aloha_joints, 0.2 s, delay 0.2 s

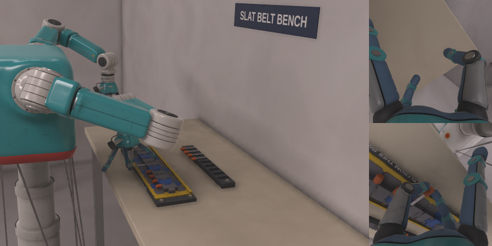R joints 66 34 -76 126 66 -92 12, 302 -86 38, 7 1 -100, -1 100 1, 8, tips 0 -11 123, 84 0 118, 0 11 123, -95 0 109. L joints 77 99 -89 130 -89 68 -132, 325 399 106, 1 0 -100, -100 -1 -1, 62, tips 0 37 123, 97 0 108, 0 -38 123, -96 0 108. Torso joints 470. Base. Camera 8 -1377 586, 34 90 -29, 94 -35 3
[1.342, 1.723, -1.559, 2.274, -1.549, 1.189, -2.310, 0.49, 0.000, 0.037, 0.123, 0.097, 0.000, 0.108, 0.000, -0.038, 0.123, -0.096, 0.000, 0.108, 1.160, 0.598, -1.323, 2.202, 1.154, -1.611, 0.213, 0.06, 0.000, -0.011, 0.123, 0.084, 0.000, 0.118, 0.000, 0.011, 0.123, -0.095, 0.000, 0.109, 0.470, 0.000, 0.000, 0.000]

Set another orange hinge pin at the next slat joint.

[1.342, 1.723, -1.559, 2.274, -1.549, 1.189, -2.310, 0.49, 0.000, 0.038, 0.123, 0.097, 0.000, 0.109, 0.000, -0.038, 0.123, -0.097, 0.000, 0.108, 1.149, 0.595, -1.340, 2.170, 1.139, -1.594, 0.181, 0.00, 0.000, -0.006, 0.121, 0.088, 0.000, 0.115, 0.000, 0.004, 0.120, -0.096, 0.000, 0.108, 0.470, 0.000, 0.000, 0.000]
